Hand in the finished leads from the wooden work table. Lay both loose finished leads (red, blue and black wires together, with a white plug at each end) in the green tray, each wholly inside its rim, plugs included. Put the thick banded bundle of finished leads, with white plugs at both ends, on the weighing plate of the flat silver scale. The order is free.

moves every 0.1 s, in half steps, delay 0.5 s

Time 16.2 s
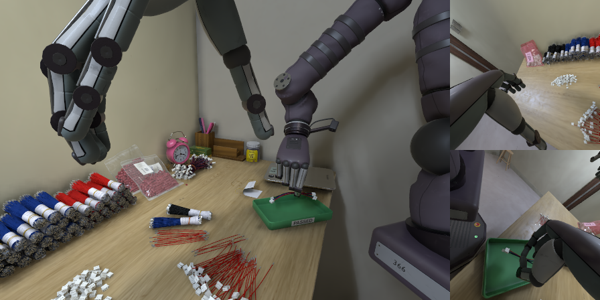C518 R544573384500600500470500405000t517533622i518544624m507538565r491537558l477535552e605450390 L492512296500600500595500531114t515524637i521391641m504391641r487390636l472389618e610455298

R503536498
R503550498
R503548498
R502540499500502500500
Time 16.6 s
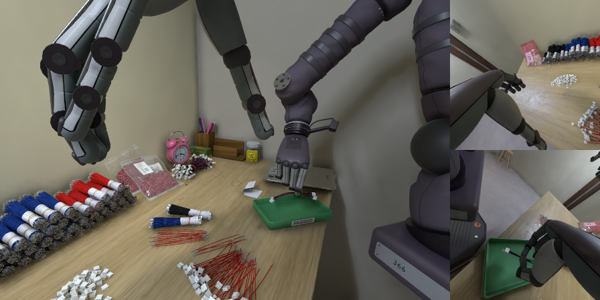C518 R544573384500600500470500405000t517533622i518544624m507538565r491537558l477535552e605450390 L492512296500600500595500531114t515524637i521391641m504391640r487390636l472389618e610455298

R502530499
R502516499
hold
hold
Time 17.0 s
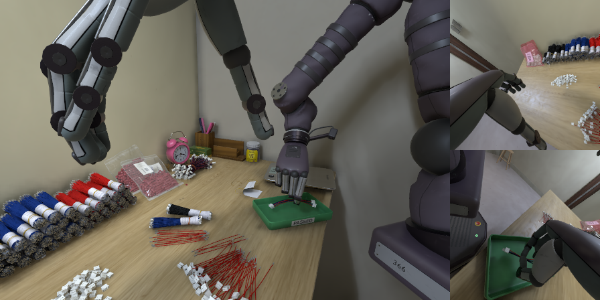C518 R544580384500600500470500405000t517533622i518544624m507538565r491537558l477535552e598452392 L492512296500600500595500531114t515524637i521391641m504391640r487390636l472389618e610455298

hold
hold
hold
Rt501506497i501496496m500499502r500499501l500500501
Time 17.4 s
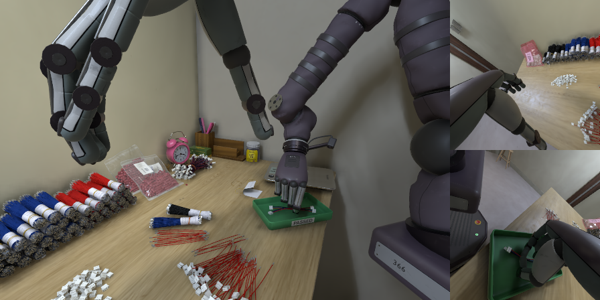C518 R544584384501600500469500405000t517533622i518544624m507538565r491537558l477535552e594453393 L492512296500600500595500531114t515524637i521391641m504391641r487390636l472389618e610455298

Rt500499499i500504498r500498505l500498505
Rt499493499i498513499m500496509r500496508l501497508
Rt499491501i498514500m500498508r500498507l500499507
Ri498511501r500499507l500499506
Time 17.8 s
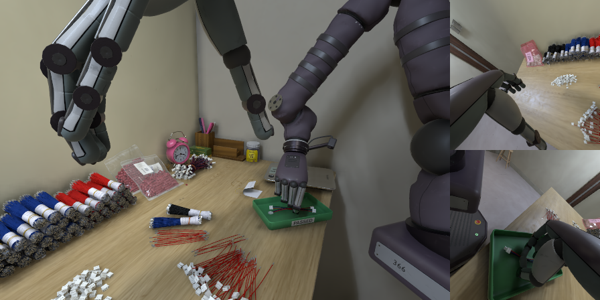C518 R544584384500600500469500405000t517533622i518544624m507538565r491537558l477535552e594453393 L492512296500600500595500531114t515524637i521391641m504391640r487390636l472389618e610455298

Rt500497500m499501507r500499505
Rt500499500l500499502
Rm500500504
R502490499
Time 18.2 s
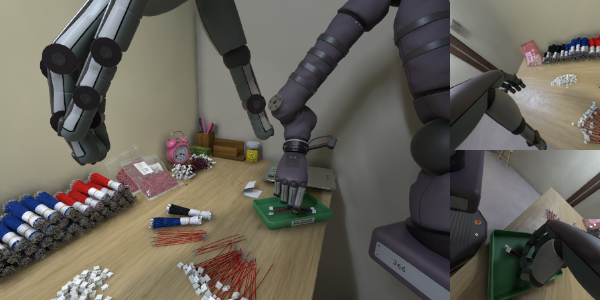C518 R544584384500600500469500405003t516527621i517555622m507534573r491533565l478533559e594453393 L492512296500600500595500531114t515524637i521391641m504391641r487390636l472389618e610455298

R502476499
R503456498
R503440498
R503430498e565486476
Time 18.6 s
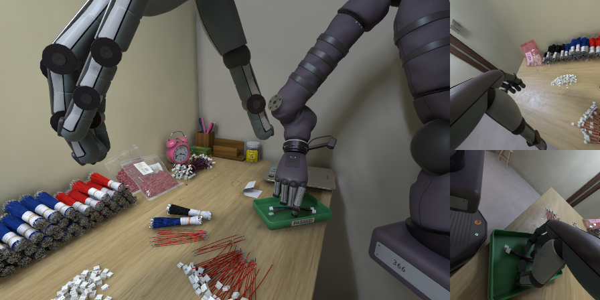C518 R544584384500600500469500405009t516524622i516561623m506535579r491532570l478532563e594453393 L492512296500600500595500531114t515524637i521391641m504391640r487390636l472389618e610455298

R502430499
R502446499
R502468499
hold
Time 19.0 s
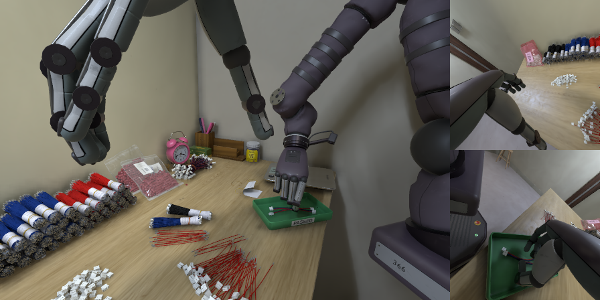C518 R545578384500600500469500405009t516524622i516560623m507535579r491532570l478532563e600451392 L492512296500600500595500531114t515524637i521391641m504391640r487390636l472389618e610455298

hold
hold
hold
hold
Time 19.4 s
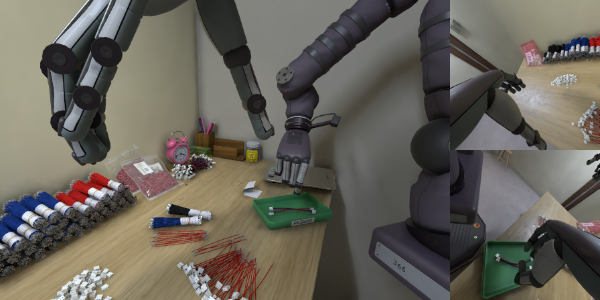C518 R545568384500600500469500405009t516524622i516560623m507535579r491532570l478532563e609450388 L492512296500600500595500531114t515524637i521391641m504391640r487390636l472389618e610455298

hold
hold
hold
Rt501496505i500506506m499500507
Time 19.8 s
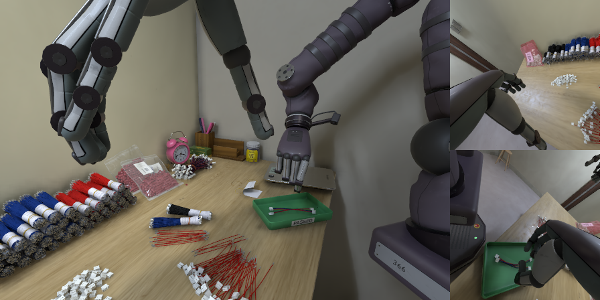C518 R544568384500600500469500405009t516524622i516560623m507535579r491532570l478532563e609450388 L492512296500600500595500531114t515524637i521391641m504391640r487390636l472389618e610455298

Rt501482515i500521514m498506526
Rt500465517i503537516m498531550
Rt501459510i506536510m499564551
Rt499469501i504526503m501558532
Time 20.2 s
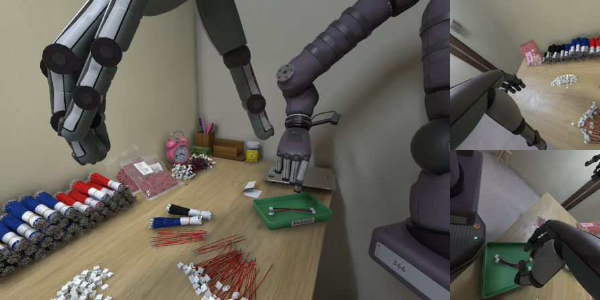C518 R544568384500600500469500405009t516524622i516560623m507535579r491532570l478532563e609450388 L492512296500600500595500531114t515524637i521391641m504391641r487390636l472389618e610455298

Rt499485497i505513500m501538508
Rm501520500
hold
hold
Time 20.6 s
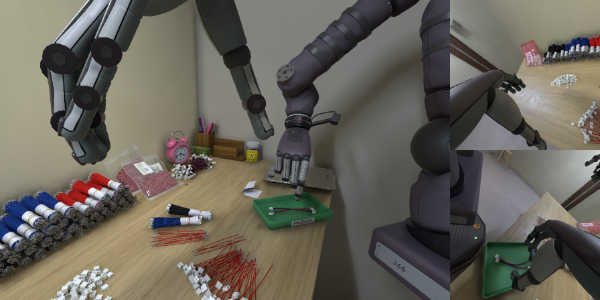C518 R544568384500600500469500405075t516490640i518596640m505564631r491532570l478532563e609450388 L492512296500600500595500531114t515524637i521391641m504391641r487390636l472389618e610455298

R479496512501506502500t500506502i500492500m500490500
R453492527501512502500t500518502i500488500m500487500
R422488542499518503500i500488500m500487500
R406486553497522502500t499513500i500488500m500488500
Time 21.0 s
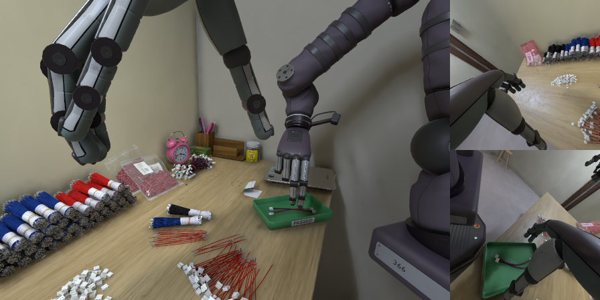C518 R544568384500600500469500405114t515476637i523609640m506608640r491532570l478532563e609450388 L492512296500600500595500531114t515524637i521391641m504391641r487390636l472389618e610455298

R395484563498526504500i500488500m500488500
R394484568498530504500t500505500i500495500m501495500
R404484569499532503500i500495500m501496500
R418486564499534503500t500503500i500499500m500499500
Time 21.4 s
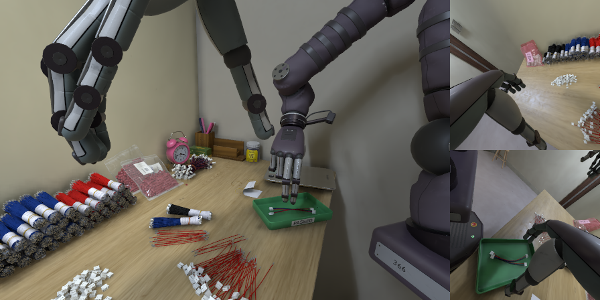C518 R538567388500600500464500407092t516491640i523598640m506597640r491532570l478532563e605450389 L492512296500600500595500531114t515524637i521391641m504391640r487390636l472389618e610455298

R436486555501538504500t500506501i500496500m500496500r500501497l500500498
R452488547501542504500t500502500i500499500m500499500r501500500l500499500
R462490540501544504500t500505500i500497500m500497500r500500499l500500499
R467492537499546503500t500497499i501500500m500501500r500499502l500500501
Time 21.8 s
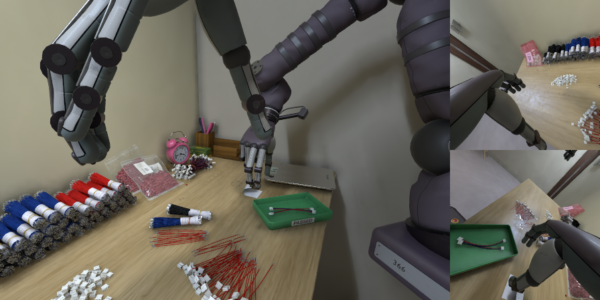C518 R519565399499600498448498414075t515498640i523588640m507587640r491532570l478532563e593453393 L492512296500600500595500531114t515524637i521391641m504391640r487390636l472389618e610455298

R468492535499546503500t500497500
R469492537499544503500r500500501
R472492538499544503500
R473492539499544503500
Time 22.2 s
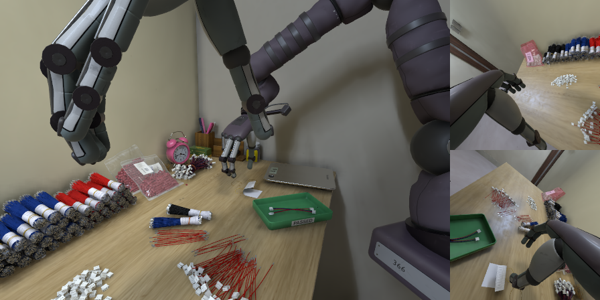C518 R509563408497600499429497429068t515502640i523585640m506584640r492532569l478531562e589454394 L492512296500600500595500531114t515524637i521391641m504391640r487390636l472389618e610455298

R475492538501544502500
R476492540501544502500
R478492539501544502500
R478492539501546502500
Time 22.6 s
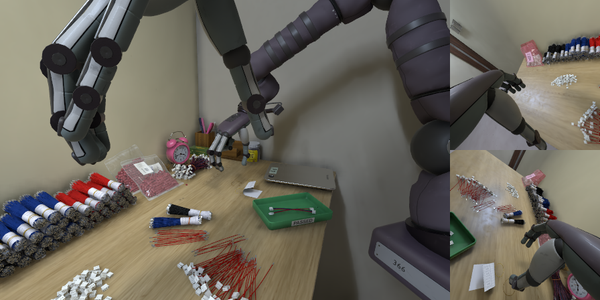C518 R503562415496600499413496451071t515499640i524585640m506585640r491532570l478532562e589454394 L492512296500600500595500531114t515524637i521391641m504391640r487390636l472389618e610455298

R478492539499546503500
R477494537499544503500
R477496537501544502500
R475496538501544502500
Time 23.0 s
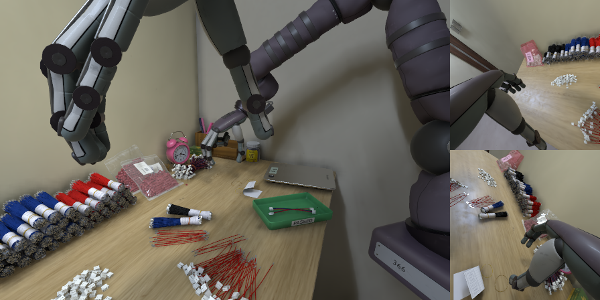C518 R498561422495600500403495477071t515499640i524585640m506585640r491532570l478532562e589454394 L492512296500600500595500531114t515524637i521391641m504391640r487390636l472389618e610455298

R471496536501542502500
R471498536499538503500
R461504538499534503500
R450508548501532504500
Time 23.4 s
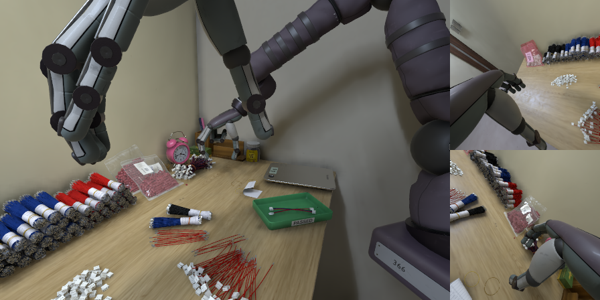C518 R494561430495600501400495504071t515499640i524585640m506585640r491532570l478532562e588454394 L492512296500600500595500531114t515524637i521391641m504391640r487390636l472389618e610455298

R445512551502528503500
R448514549501524502500
R464510536501518502500
R482506519
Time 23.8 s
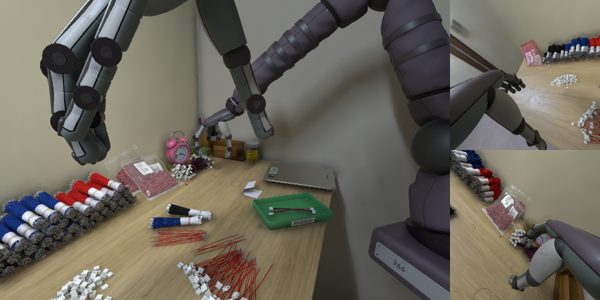C518 R488561436495600502404494528071t515499640i524585640m506585640r491532570l478532562e584455393 L492512296500600500595500531114t515524637i521391641m504391641r487390636l472389618e610455298

hold
hold
hold
R499500498
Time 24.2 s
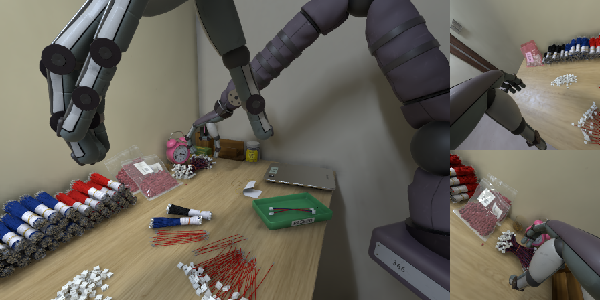C518 R479564444494600503409493542071t515499640i524585640m506585640r491532570l478532562e571459391 L492512296500600500595500531114t515524637i521391641m504391641r487390636l472389618e610455298

R488510503500502500500
R474524512
R465540516500504500500
R463548520500506500500
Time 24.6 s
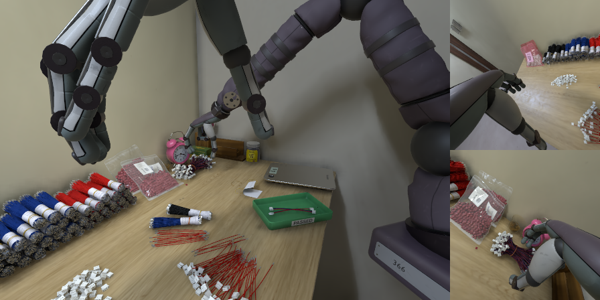C518 R478564445494600503410493543071t515499640i524585640m506585640r491532570l478532562e569460390 L492512296500600500595500531114t515524637i521391641m504391641r487390636l472389618e610455298

R470550513
R483548507
R494542502
R498532501
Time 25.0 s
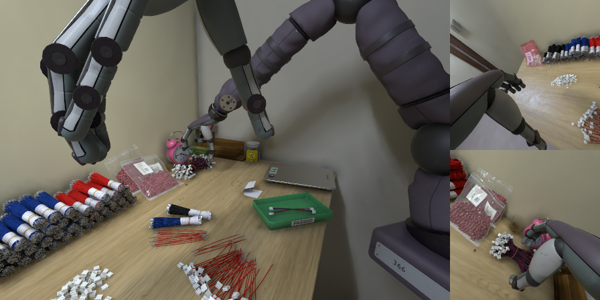C518 R474568447494600503411493545071t515499640i524585640m506585640r491532570l478532562e564463391 L492512296500600500595500531114t515524637i521391641m504391640r487390636l472389618e610455298

R501520502
hold
hold
hold
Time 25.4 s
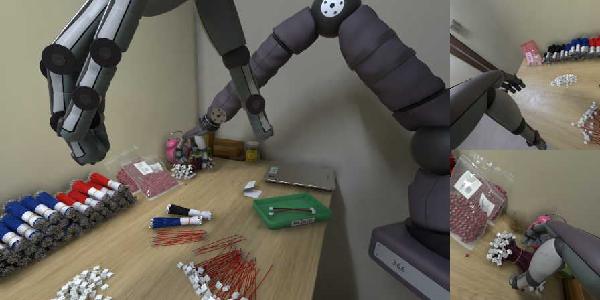C518 R470577449494600503412493546071t515499640i524585640m506585640r491532570l478532562e557469392 L492512296500600500595500531114t515524637i521391641m504391640r487390636l472389618e610455298

Rt500506500i499495500m500495500
hold
Ri500495500
Rt500502500i500495500m500495500
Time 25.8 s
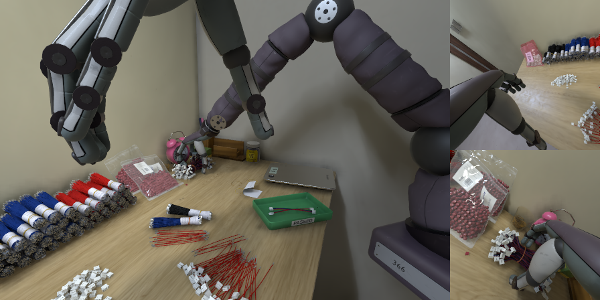C518 R470580449494600503412493546071t515499640i524585640m506585640r491532570l478532562e555470392 L492512296500600500595500531114t515524637i521391641m504391640r487390636l472389618e610455298

Ri500495500m500495500
Rt500501500i500495500m500495500
Rt500502500i500495500m500495500
Rt500503500i500495500m500495500
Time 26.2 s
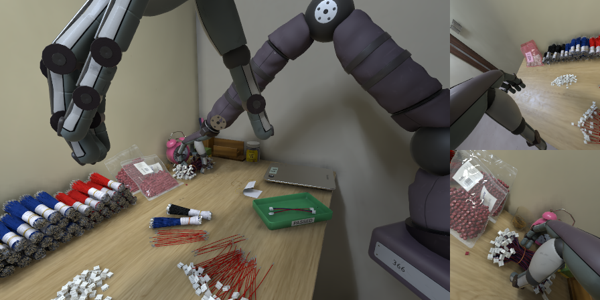C518 R470580449494600503412493546062t515504640i523580640m506581640r491532570l478532562e555470392 L492512296500600500595500531114t515524637i521391641m504391641r487390636l472389618e610455298

Rt500504500i500495500m500495500
Rt500504500i500495500m500495500
Rt500504500i500495500m500495500
Rt500499500i500495500m500501500
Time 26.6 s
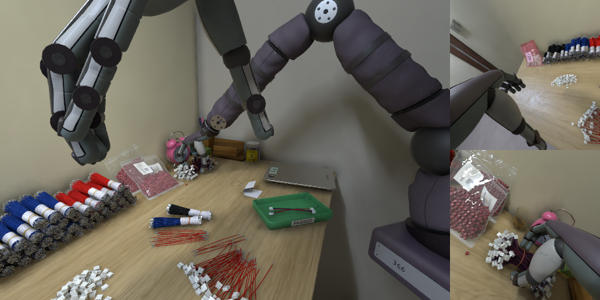C518 R470580449494600503412493546054t515506640i524574641m506575640r491532570l478532562e555470392 L492512296500600500595500531114t515524637i521391641m504391640r487390636l472389618e610455298

Ri500495500m500501500
Rt500504499i500499499m500498499
Rt500511499i500499499m500494499r500501497l500500498
Rt501516498i499497498m500492498r500500496l500500497
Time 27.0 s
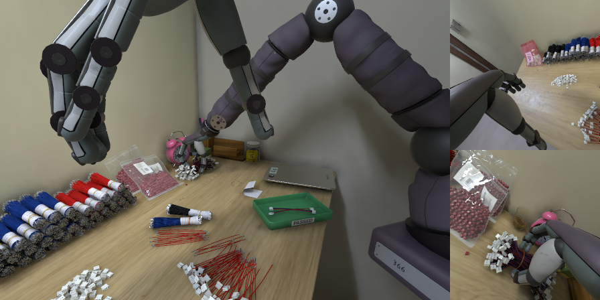C518 R470580449494600503412493546045t515510640i524568641m506570641r491532570l478532562e555470392 L492512296500600500595500531114t515524637i521391641m504391640r487390636l472389618e610455298

Ri499495499r500500496
Ri499493499m499492498r500500496l500501497
Rr500501496l500501497
Rt500513499l500501497
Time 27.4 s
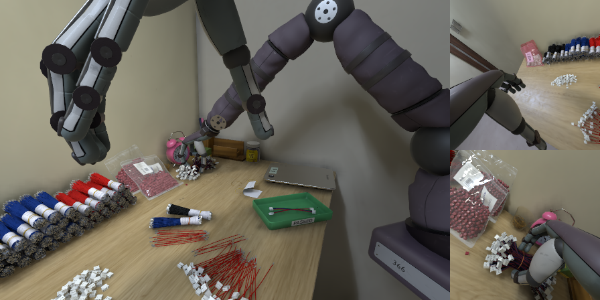C518 R470580449494600503412493546044t515510640i524566640m507570640r491532570l478532562e555470392 L492512296500600500595500531114t515524637i521391641m504391640r487390636l472389618e610455298

Rr500501497l500501497
Rt499510499i500496499m500494498r500501497l500501497
R503492498r500501497l500501497
R505476497r500501497l500501497
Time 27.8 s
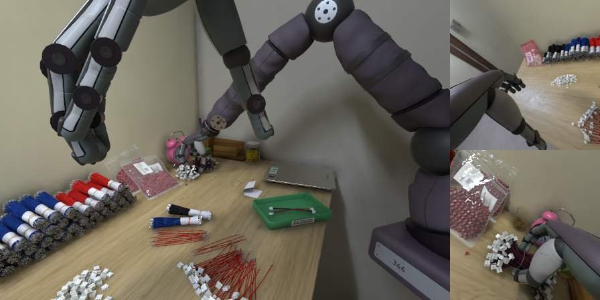C518 R470580449494600503412493546041t516511639i523566641m506569641r491533564l478533558e555470392 L492512296500600500595500531114t515524637i521391641m504391641r487390636l472389618e610455298

R511456495t500510499r500501498
R525432491
R542420487499498503500r499502499l499501499
R571430484498488501500t501512499i500496499
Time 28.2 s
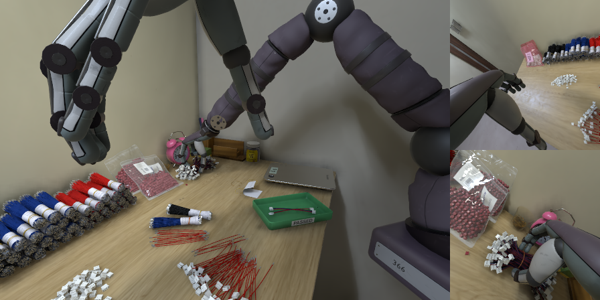C518 R470580449494600503412493546042t515511640i523565641m506569641r491534560l477534554e555470392 L492512296500600500595500531114t515524637i521391641m504391640r487390636l472389618e610455298

R597452483500478500500t501514498i500495498m500493497
R607474484500476500500i499494498
R602486483500476500500
R594492483500480500500m499492498
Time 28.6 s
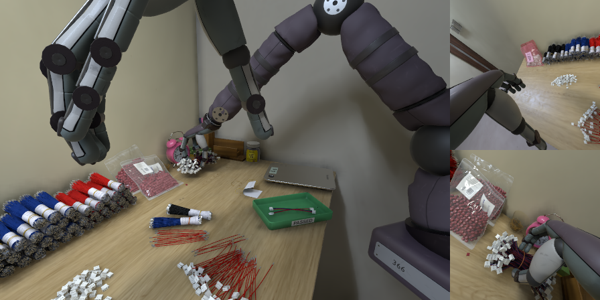C518 R473570448494600503412493546042t515511640i523565641m506569641r491536558l477535552e562465390 L492512296500600500595500531114t515524637i521391641m504391640r487390636l472389618e610455298

R594494483499478498500
R596494482499478498500
R592494480499478498500
R604496479498480501500
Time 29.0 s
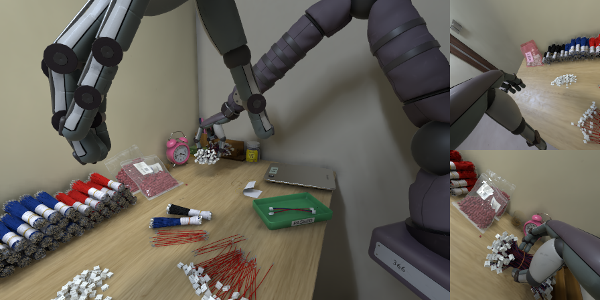C518 R490564446493600503407492535041t515511640i523565640m507569640r490537557l476535551e581457396 L493512296500600500595500531114t515524637i521391641m504391640r487390636l472389618e610455298

R618496479498486501500
R629496481498496501500e564478460
R633496479497506499500
R634496478497512499500
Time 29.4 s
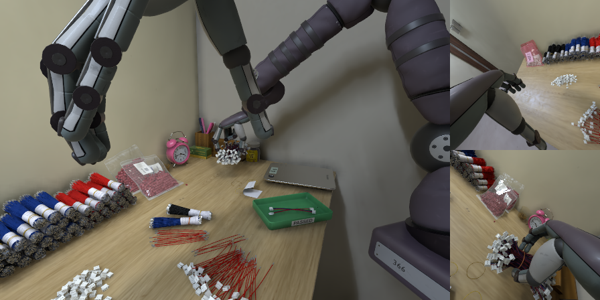C518 R506564443493600502403493523041t515511640i523565640m506569641r490537557l476535551e591454395 L492512296500600500595500531114t515524637i521391641m504391640r487390636l472389618e610455298

R635498480499516498500
R631498480499516498500
R624502480499516498500e553490443
R609510483499512498500e539494457
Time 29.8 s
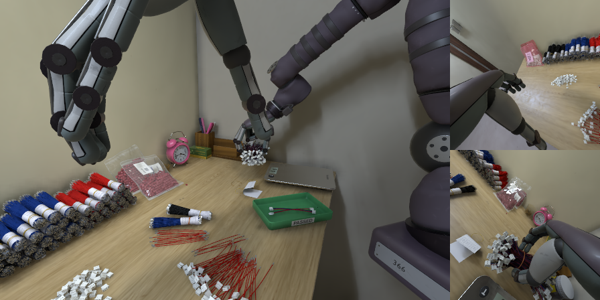C518 R527563440492600502402492519041t516511639i523565640m506569641r490537557l476535551e602450387 L492512296500600500595500531114t515524637i521391641m504391640r487390636l472389618e610455298

R592522487499510498500e527498475
R567532489e516502502
R545536492e507504517
R526528495e501504519
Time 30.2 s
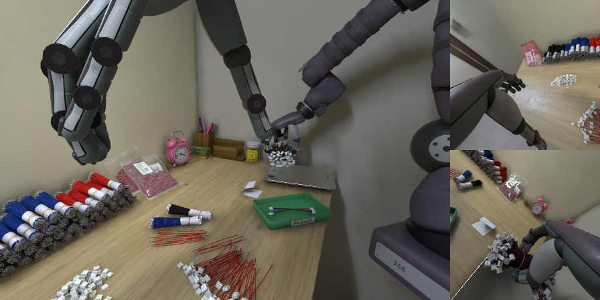C518 R550563436493600502404492528041t516511639i523565640m506569641r490537557l476535551e615447377 L492512296500600500595500531114t515524637i521391641m504391640r487390636l472389618e610455298

Re498502511
hold
hold
hold
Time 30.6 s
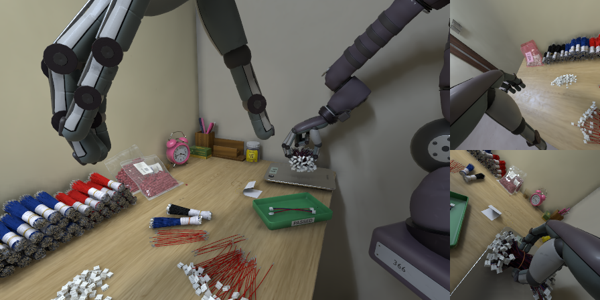C518 R563568434493600502406493532041t516511639i523565640m506569641r490537557l476535551e619447375 L493512296500600500595500531114t515524637i521391641m504391640r487390636l472389618e610455298

R499510498
R498520497
R498526497502500499500
R498522497
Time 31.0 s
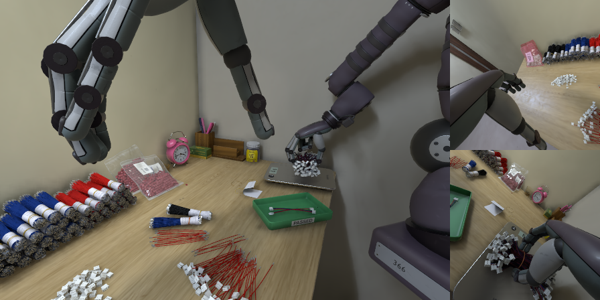C518 R564570434493600502406493532041t516511639i523565640m506569641r490537557l476535551e619448377 L492512296500600500595500531114t515524637i521391641m504391640r487390636l472389618e610455298

hold
R501504497
hold
hold
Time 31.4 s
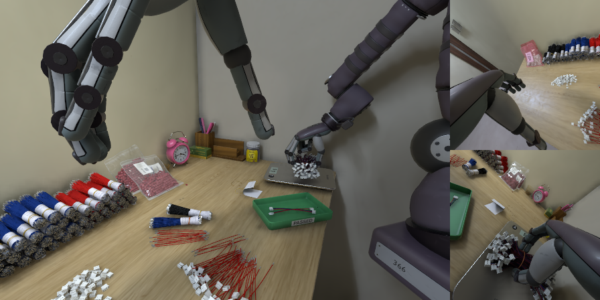C518 R564573434494600502406493532041t516511639i523565640m506569641r490537557l476535551e618448380 L492512296500600500595500531114t515524637i521391641m504391640r487390636l472389618e610455298

Rt499514499i500495499m500492497
Rt499511499i500496499m500494498
Rt500504500i500499500m500498500
Rt501499500i500501500m500501500
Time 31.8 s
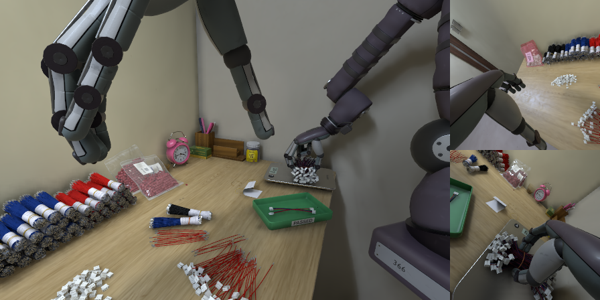C518 R563575434494600502405493532041t516511639i523565640m506569641r490537557l476535551e617448381 L492512296500600500595500531114t515524637i521391641m504391640r487390636l472389618e610455298

Rt501497500i500503500m500503500
Rt500495500i500505500m500505500
Rt500484499i500521499m499518499r500498505l501498505
Ri500521500m500518500r501496508l501496507
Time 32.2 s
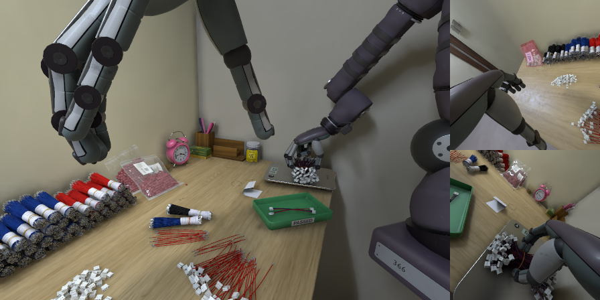C518 R563575434494600502405493532042t515511640i523565640m507569641r490537557l476535551e617448381 L492512296500600500595500531114t515524637i521391641m504391641r487390636l472389618e610455298

Rt500491500r501496508l501497507
Rm500504500r501499506l500499506
Rr500499505l500500504
R502496499
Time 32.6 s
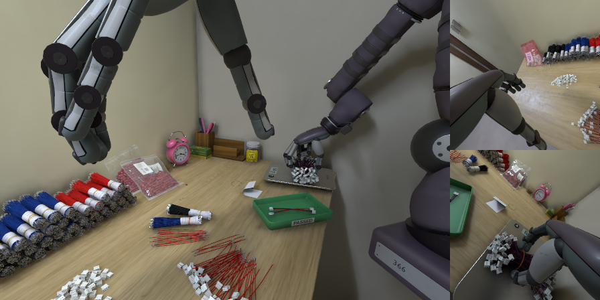C518 R563575434494600502405493532058t515503640i523574641m507577641r490536558l477535552e617448381 L492512296500600500595500531114t515524637i521391641m504391641r487390636l472389618e610455298

R502480499l500500501
R502460499r500500501
R503432498501500502500
R505414497
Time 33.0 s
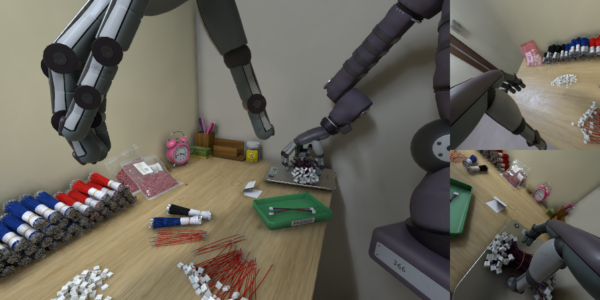C518 R563575434494600502405493532081t515494640i523589640m506590641r491533568l478532561e617448381 L492512296500600500595500531114t515524637i521391641m504391640r487390636l472389618e610455298

R508402494
R513402494e505496403
R517412493
R519426492
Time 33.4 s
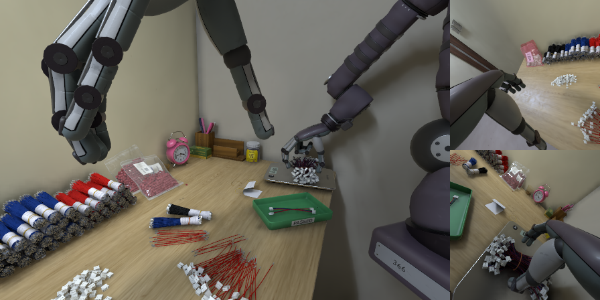C518 R564569434493600502406493532081t515494640i523589640m506590641r491532570l478532562e620448376 L492512296500600500595500531114t515524637i521391641m504391640r487390636l472389618e610455298

R516452494
hold
hold
hold
